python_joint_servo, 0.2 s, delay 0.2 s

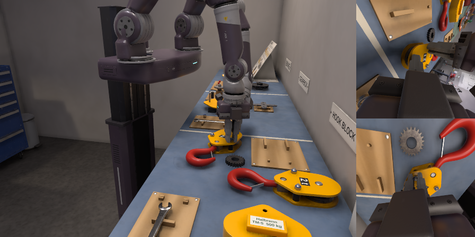R joints -10 30 50 88 -1 13 67, 387 -132 949, 0 0 -100, -83 -55 1, 12. L joints -11 25 84 62 106 48 -97, 372 -37 953, 15 -76 -63, -19 -65 74, 0. Torso joints 874. Base. Camera 636 -892 1301, -48 81 -34, 86 50 -2
right.servo_j([-0.174, 0.523, 0.865, 1.541, -0.018, 0.218, 1.176])
right.gripper.move(0.012)
left.servo_j([-0.200, 0.444, 1.460, 1.081, 1.844, 0.836, -1.697])
left.gripper.move(0.000)
torso.move(0.874)
base.move(0.000, 0.000, 0.000)

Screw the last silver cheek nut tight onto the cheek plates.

right.servo_j([-0.174, 0.486, 0.907, 1.517, -0.035, 0.228, 2.067])
right.gripper.move(0.000)
left.servo_j([-0.204, 0.443, 1.439, 1.110, 1.852, 0.828, -1.704])
torso.move(0.870)
